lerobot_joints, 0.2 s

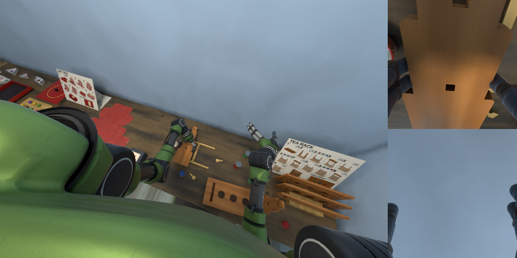R joints -7 -16 126 -45 -54 -47, 566 -215 1149, 94 19 -29, -13 97 20, 126, tips 0 -75 146, 12 74 147, -12 74 147. L joints 7 8 70 38 -96 84, 451 203 834, -21 0 -98, -2 -100 0, 84, tips 0 49 145, 12 -51 147, -12 -51 146. Torso joints 780. Base. Camera 98 23 1770, 48 17 -86, 33 -94 0
{"right_j1.pos": -6.8, "right_j2.pos": -16.4, "right_j3.pos": 125.7, "right_j4.pos": -44.8, "right_j5.pos": -54.3, "right_j6.pos": -46.8, "right_grip.pos": 100, "right_thumb_x.pos": 0.0, "right_thumb_y.pos": -74.9, "right_thumb_z.pos": 145.6, "right_index_x.pos": 11.5, "right_index_y.pos": 73.7, "right_index_z.pos": 146.7, "right_middle_x.pos": -11.5, "right_middle_y.pos": 73.7, "right_middle_z.pos": 146.7, "left_j1.pos": 7.2, "left_j2.pos": 8.4, "left_j3.pos": 70.4, "left_j4.pos": 38.2, "left_j5.pos": -95.8, "left_j6.pos": 83.9, "left_grip.pos": 66, "left_thumb_x.pos": 0.0, "left_thumb_y.pos": 49.4, "left_thumb_z.pos": 145.0, "left_index_x.pos": 11.5, "left_index_y.pos": -51.3, "left_index_z.pos": 146.5, "left_middle_x.pos": -11.5, "left_middle_y.pos": -51.3, "left_middle_z.pos": 146.3, "t1.pos": 780.2, "forward.pos": 0.0, "left.pos": 0.0, "turn_left.pos": 0.0}

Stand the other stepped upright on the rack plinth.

{"right_j1.pos": -6.8, "right_j2.pos": -16.5, "right_j3.pos": 125.7, "right_j4.pos": -44.8, "right_j5.pos": -54.3, "right_j6.pos": -46.8, "right_grip.pos": 100, "right_thumb_x.pos": 0.0, "right_thumb_y.pos": -74.8, "right_thumb_z.pos": 145.6, "right_index_x.pos": 11.5, "right_index_y.pos": 73.6, "right_index_z.pos": 146.8, "right_middle_x.pos": -11.5, "right_middle_y.pos": 73.6, "right_middle_z.pos": 146.8, "left_j1.pos": 6.0, "left_j2.pos": 5.9, "left_j3.pos": 74.7, "left_j4.pos": 41.3, "left_j5.pos": -99.1, "left_j6.pos": 79.4, "left_grip.pos": 55, "left_thumb_x.pos": 0.0, "left_thumb_y.pos": 19.1, "left_thumb_z.pos": 140.4, "left_index_x.pos": 11.5, "left_index_y.pos": -24.4, "left_index_z.pos": 144.5, "left_middle_x.pos": -11.5, "left_middle_y.pos": -24.4, "left_middle_z.pos": 144.2, "t1.pos": 780.3, "forward.pos": 0.0, "left.pos": 0.0, "turn_left.pos": 0.0}
